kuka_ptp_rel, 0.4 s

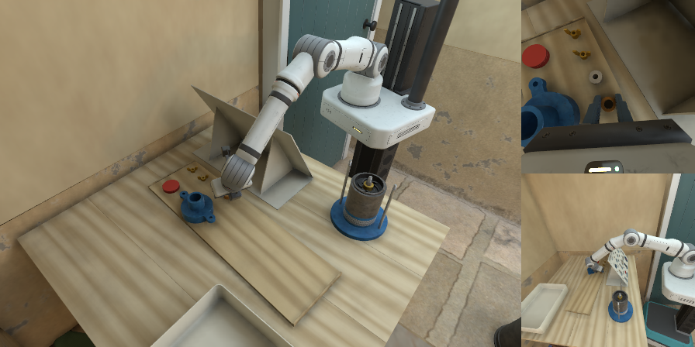R joints -17 66 62 -31 71 -49, 708 86 30, -8 -53 -84, -99 15 0, 26. Torso joints 574. Base. Camera 1022 757 778, -41 -62 -67, -84 55 0

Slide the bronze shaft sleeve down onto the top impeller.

PTP_REL {A1 -5.29, A2 -5.33, A3 2.39, A4 2.67, A5 3.89, A6 1.37}
GRIP(0.0)
